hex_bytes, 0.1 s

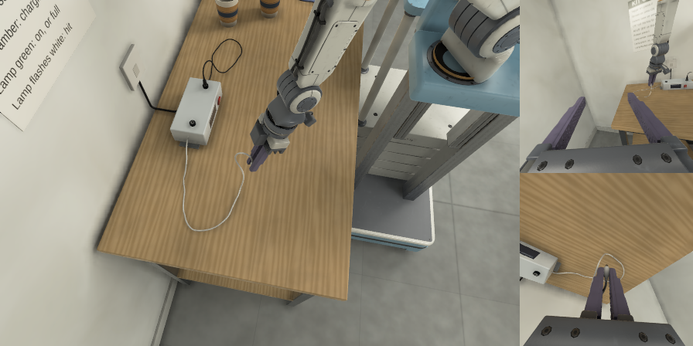R -7 660 351, -34 93 -12, 33 0 -94, 9. L 481 464 154, -98 7 -19, -18 14 97, 80. Camera 799, 1 90 44, 100 -2 0

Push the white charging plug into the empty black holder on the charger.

75B6FE82982280E877FEE800800800800800800000
